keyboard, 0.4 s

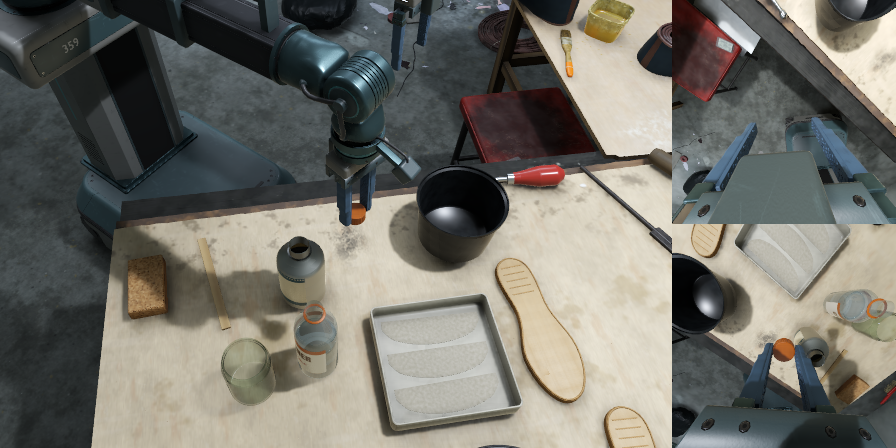R 27 675 513, 1 100 0, -74 1 -67, 31. L 137 675 893, 0 100 0, -60 0 -80, 80. Camera 894, 0 81 59, 100 0 0

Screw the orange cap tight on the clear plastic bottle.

R> a41 s74 e7 x30
